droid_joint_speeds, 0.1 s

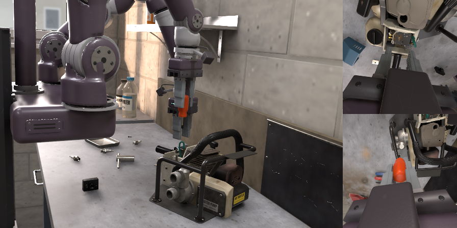R joints -14 -4 30 114 0 40 -97, 343 -118 1213, 0 0 -100, 93 36 0, 25. L joints -25 45 0 110 -2 24 -41, 420 24 1080, 1 1 -100, -93 -37 -1, 35. Torso joints 912. Base. Camera -163 -1055 1394, 44 88 -20, 90 -44 5

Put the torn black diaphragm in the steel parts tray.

[0.00, 0.00, 0.00, 0.00, 0.00, 0.00, 0.00, 1.00, -0.05, 0.11, 0.09, -0.02, -0.25, -0.23, 0.29, 0.63, 0.000, 0.000, 0.000, 0.00]
